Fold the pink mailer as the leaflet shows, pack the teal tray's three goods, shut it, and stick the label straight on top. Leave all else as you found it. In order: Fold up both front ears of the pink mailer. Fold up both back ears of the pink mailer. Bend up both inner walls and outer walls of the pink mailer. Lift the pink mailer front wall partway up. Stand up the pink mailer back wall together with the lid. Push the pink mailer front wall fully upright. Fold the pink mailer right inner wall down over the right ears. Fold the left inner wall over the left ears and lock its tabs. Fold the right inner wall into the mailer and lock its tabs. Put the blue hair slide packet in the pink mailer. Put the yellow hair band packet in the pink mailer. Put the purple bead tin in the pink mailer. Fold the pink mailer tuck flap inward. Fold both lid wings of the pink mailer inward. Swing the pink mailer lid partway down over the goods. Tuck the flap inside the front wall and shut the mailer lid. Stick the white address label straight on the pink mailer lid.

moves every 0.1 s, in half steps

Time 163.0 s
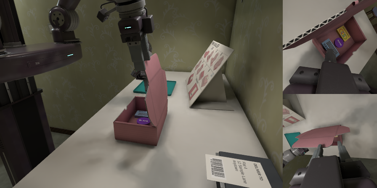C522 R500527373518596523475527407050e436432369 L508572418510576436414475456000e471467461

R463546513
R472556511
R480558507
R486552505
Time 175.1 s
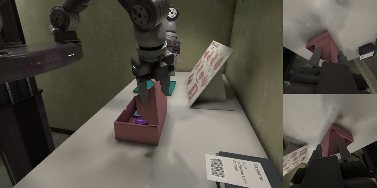C522 R509549366508594533410521461056e451451360 L522549417491594468558479421056e477449451

R497502530 L483504477
R475520525 L464522491
R451540520 L446540506
R451546516 L450544510
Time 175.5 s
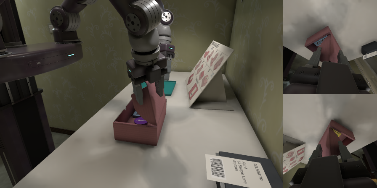C522 R505553371508594533410521461056e451450363 L515554415491594468558479421056e475448449

R466542511 L468540509
R480540505 L480540505
R484542501500500500511 L486542505500500500512
R482544493 L489544516
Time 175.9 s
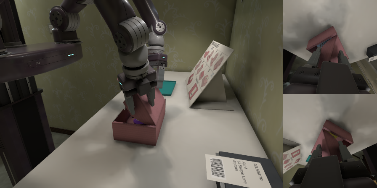C522 R499562372509594533410522461057e453453362 L510562417491594468558478422069e477452448

R475546485500500500527 L487544526500500500515
R473540485 L483540525
R474536491498500500506 L481536521500500500506
R480532493 L485532515
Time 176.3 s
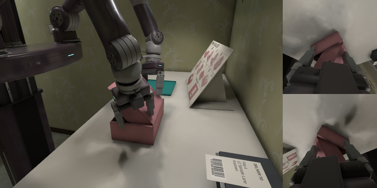C522 R495571369509594534411523461091e454458359 L508571421491594467558477422091e479456451

R486526497 L490528510
R492516498 L494518506
R498504498 L498504502
R502484498 L502484500
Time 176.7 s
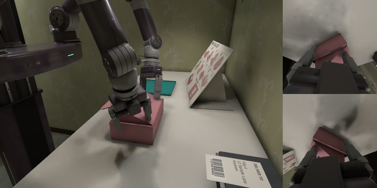C522 R493574369509594533411523461091e455460359 L507574422491594466558477422091e480459451

R506466498 L508466498
R510456498 L510456498
R510456492 L512456500502500500500
R509458470 L521460519
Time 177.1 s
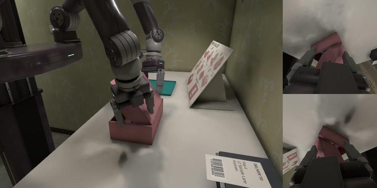C522 R496567368509594533411522461090e452455359 L509567422491594467558478422090e478454451

R510464450500498500460 L531458537500498500500
R522474453500486490460 L523434531502490504500
R535482467501474480460 L508406512504480506504
R545494486501470476484 L498392498506474506500
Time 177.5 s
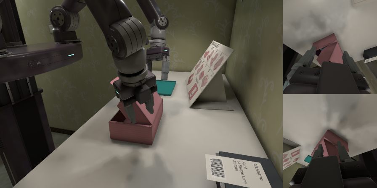C522 R501561359512593534416528453042e451454354 L514553427492594468564480426094e474446456

R548504498501468474481 L493394486506472508500
R552510506501468474500 L488418455506472508500
R554512506501468474487 L481446421506472508500
R554514506501466474500 L476468401504472508500
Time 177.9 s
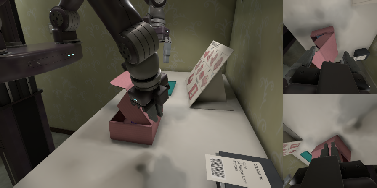C522 R511563360520590539436542436011e454461353 L511536419493595471579487440094e466436452

R552514508501466472489 L472480395504474508500
R544516512501468472500 L468490397504474508500
R533520515501468472500 L464498396502474508500
R517528523501468474500 L460502396502474506500
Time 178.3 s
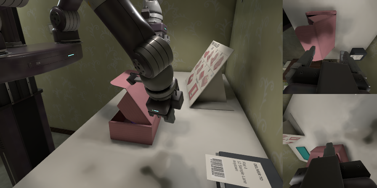C522 R521567361526585545462552423000e457470352 L505534397493596473590494456094e461437441

R503536526501470474500 L460506398504474506500
R491542526501474478500 L464516406502476506500
R485542521499478482500 L469524421502480506500
R489526514 L480518451
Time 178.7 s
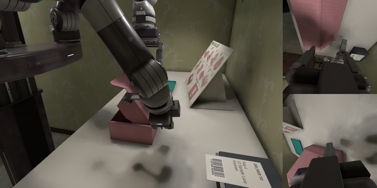C522 R520575366529581551487556418000e459477352 L498537377493596475596500472094e459441429

R496508508500496496500
R498498504
L498498504498498500500
hold
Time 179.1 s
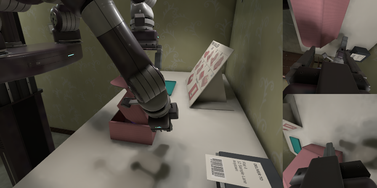C522 R520577367530580551490556418000e459478352 L497538375493596474597500474094e459442428

hold
hold
hold
R498496504 L496498504
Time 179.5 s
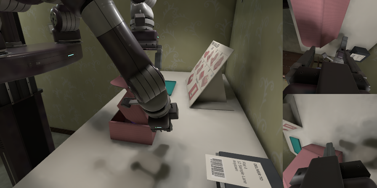C522 R520577367530580551489556418000e459478352 L497538375493596474597500474094e459442428

R496496504
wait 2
L498498502
hold
R486498505 L480514509500502500496
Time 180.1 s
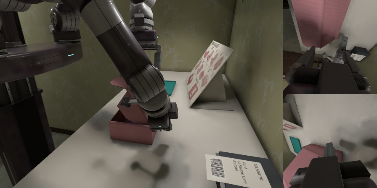C522 R520576367530581551489556418000e459478352 L497538375493596474597500474094e459442428

R461498512500502500500 L445542518
R451498514 L433558521500502500500
R468498509 L451556516
R486500505 L474552509
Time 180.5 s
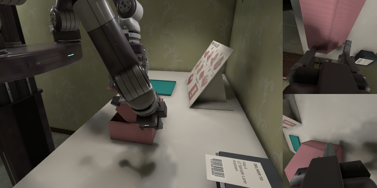C522 R512576369530580551489556418000e457473352 L486548378493596474596500473090e457442427

L488548506
L498542504
R498498502 L502538502
L504532500500500498491
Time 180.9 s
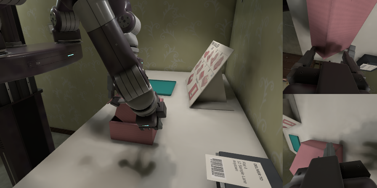C522 R512577369530580551489556418000e457473352 L485558379492596474596501473091e459448424

L504528500
L504524500498500498489
L506520500496502494500
L504516498494500488500
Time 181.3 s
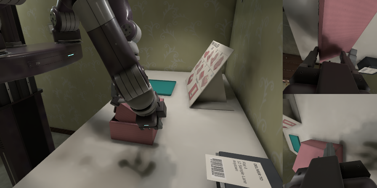C522 R513576369530580551489556418000e457473352 L486563379492596474596501473074e461451423

L498518498493500480500
L492518500491500474500
L490518502493500472500
Re498502500 L490518506499500484505e486510495
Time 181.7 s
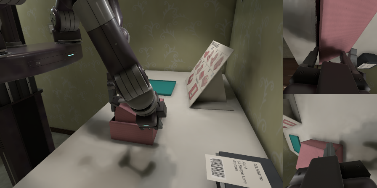C522 R513576369530580551489556418000e457473352 L485568378508595469595483473073e457452422

L496516504502500504500
L496516504503500518513
L492516506505500522500
L488514506505500520500
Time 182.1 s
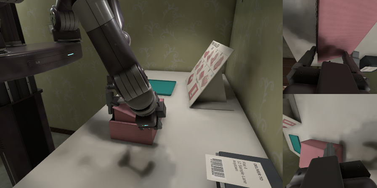C522 R512577369530580551489556418000e457473352 L484570379501596471596490473091e460454420

L488520508505500518500
L492520506503500514500
L494518506
L496512504
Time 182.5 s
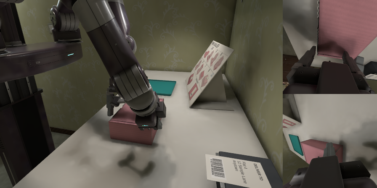C522 R512577369530580551489556418000e457473352 L483574379493596473596499473091e463458419

hold
L496506504502500502500
hold
hold
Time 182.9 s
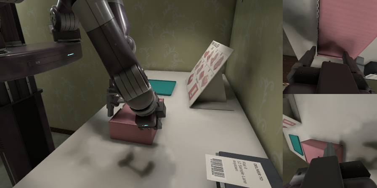C522 R512576369530580551489556418000e457473352 L483574379494596474596498473090e463458419

hold
R509488480 L494480504
R514480457496500502500 L496458508502502504471
R488476447480500511500 L503452524500522502500
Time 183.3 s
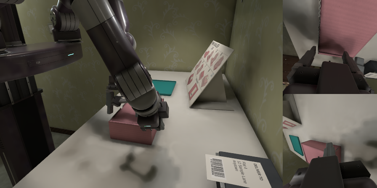C522 R514575364530581550488555418000e456473350 L483570380493596474596499472076e462454420

R456478450461500522500 L504464546500544502460
R444474456451500530500 L508468558500554502469
R445472462449500532500 L510472560502554502464
R463460479449500530500 L510472558502554502500
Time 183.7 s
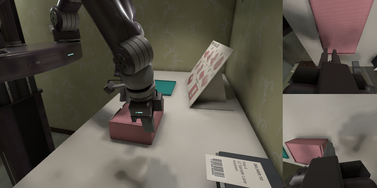C522 R504570354513596523481525405000e454461355 L485563390484596478581500441001e464450427

R482452493451500528500 L510474552502552500500
R494464502467500519500 L505484534500534500500
L499494514
L498498502
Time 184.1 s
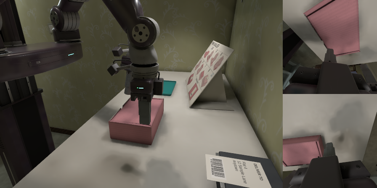C522 R502563354500600500478500402000e454456363 L486560397479596482563500423000e466448431

hold
R498498500
hold
B496500500
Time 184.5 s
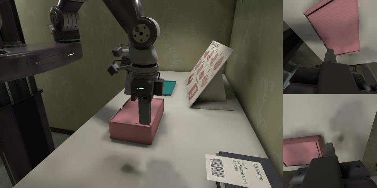C522 R502563353500600500479500402000e454456363 L486560397479596483563500423000e466448431

B486500500
B477501500
B476501500
hold
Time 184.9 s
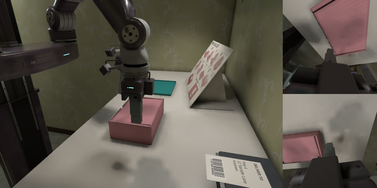C522 R494563356500600500479500402000e447455366 L478560400479596483563500423000e458447433

hold
hold
hold
hold
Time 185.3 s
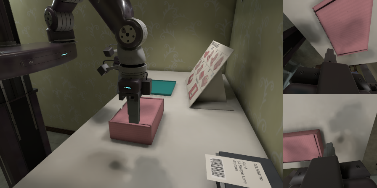C522 R495564356499600500479500402000e447456366 L479560400479596483563500423000e458448434

hold
hold
hold
hold
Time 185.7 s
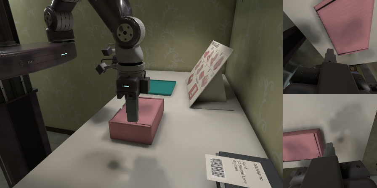C522 R494563356500600500479500402000e447456366 L478560400479596483563500423000e458448434

hold
hold
R513490486495480482510 L514490505496526492500
R529484471487458465509 L532484509495552484500
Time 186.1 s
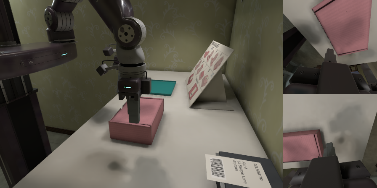C522 R495563356501600500480500402000e446455366 L479560400479596483562500421000e458448434

R537482463482450459500 L542482510493562480500
R540484462478448459500 L544482508493564480500
R540486462471450463500 L546482508493564480500
R538490461467454465506 L542484508493560480500
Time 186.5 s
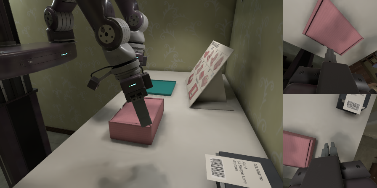C522 R504560347534594490519483403008e443451363 L489556401487598486514488402000e459447436

R529492473473466473500e480520495 L530486507495546486500e502498504
R517496483481478481500e466536503 L520490505496530490500e502498502
R511496486484484487500e460542506 L512492504498522492500e502500500
R508498488486484489500 L512492502498522492500e504500502
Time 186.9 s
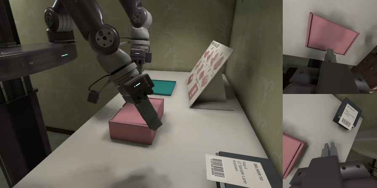C522 R509559342551585484533464413008e437457363 L495554402491599486486484402000e459446437

R508502490486486489500 L514494503496522494500e504502502
R513504486482484487503 L518492503496524492500e506502504
R521506479473476481500 L526488505496536488500e506500506
R525506475465468479504 L532486507495548484500
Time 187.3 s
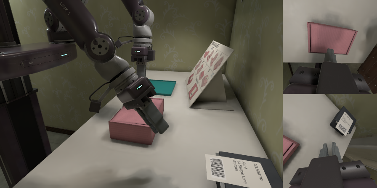C522 R513560338561577481540449424017e428468365 L499552403495599485466484408000e460446438

R521506477465470481500 L530486505495546486500
R515506481471476483500e468574503 L524488503494538488500e504500504
R515508485473480485500e484552497 L522490505496534490500e506504506
R515508481471482485503e504534492 L524490505496534488500e506504508
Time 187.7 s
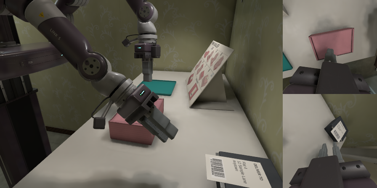C522 R517561334574563478545429446021e421483365 L505550403499598482438485423000e461446440

R521512475461478480500e517536485 L530486505495544486500e508504510
R525518469451474476500e527546477 L534482505493552484500e510504512
R525534471451476478500e531560475 L524488503496536488500e508502508
R519542479461482482500e533562477 Le504502502
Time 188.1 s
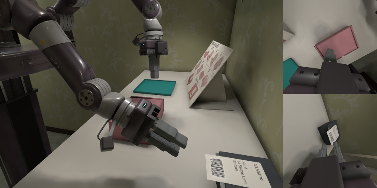C522 R522564329585546474540412474024e426492361 L511547404502597478417489445000e463446442

R508536490476490489500e523546485 Le502500498
R500520498492496496503e514522493 L496498502500500500500
hold
R496500504
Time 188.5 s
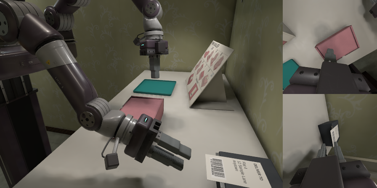C522 R524571326589537474536407489027e429498359 L511547404502598478416490447000e463446442

hold
hold
hold
hold
hold
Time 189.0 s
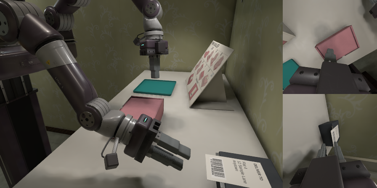C522 R524571326589537474536407489027e429498359 L511547404502598478416490447000e463446442

R528502493
R555508486
R557508484e538530490 Le502504498
R540504490e530518491 Le504504500
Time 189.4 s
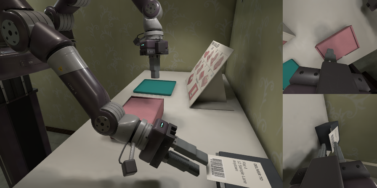C522 R534573323589537474536407489027e434503358 L511547404502598478416490447000e463446442

R526498493
R518494497
R510488498
R506482500500500500473
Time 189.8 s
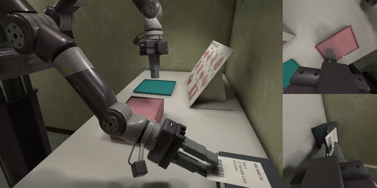C522 R538572322589537474536407489027e437504357 L511547404502598478416490447000e463446442

R502484500
R502488500
R500494500
R500492500
